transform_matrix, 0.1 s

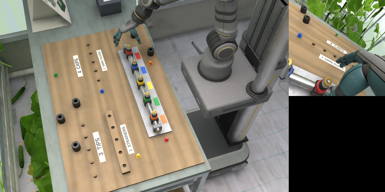R 396 -189 114, 1 16 -99, 97 -25 -3, 81, tips 12 -11 103, 20 89 104, 5 89 105. Base. Camera 626 767 1135, -17 -54 -82, -95 30 0
matrix: 0.247 0.969 0.013 0.396 0.957 -0.246 0.157 -0.189 0.155 -0.026 -0.988 0.114; gripper: 0.081; thumb: 0.012 -0.011 0.103; index: 0.020 0.089 0.104; middle: 0.005 0.089 0.105
base: 0.000 0.000 0.000

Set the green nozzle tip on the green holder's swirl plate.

matrix: 0.247 0.969 0.013 0.397 0.957 -0.246 0.157 -0.189 0.155 -0.026 -0.988 0.119; thumb: 0.012 -0.004 0.105; index: 0.020 0.084 0.105; middle: 0.005 0.087 0.105
